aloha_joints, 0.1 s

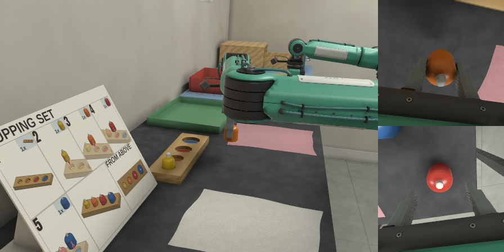R joints 111 101 -106 106 87 -96 6, 390 -633 96, 0 0 -100, 0 -100 0, 74. L joints 90 9 -90 89 90 -90 80, 558 -70 92, 1 -1 -100, 1 -100 1, 42. Torso joints 537. Base. Camera 387 1045 478, 25 -91 -32, -96 -28 3
[1.578, 0.162, -1.565, 1.554, 1.569, -1.567, 1.400, 0.38, 1.946, 1.764, -1.853, 1.855, 1.522, -1.668, 0.100, 0.67, 0.537, 0.000, 0.000, 0.000]

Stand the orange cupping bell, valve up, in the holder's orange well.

[1.599, 0.208, -1.582, 1.479, 1.590, -1.558, 1.279, 0.34, 1.950, 1.763, -1.846, 1.853, 1.525, -1.679, 0.099, 0.67, 0.533, 0.000, 0.000, 0.000]
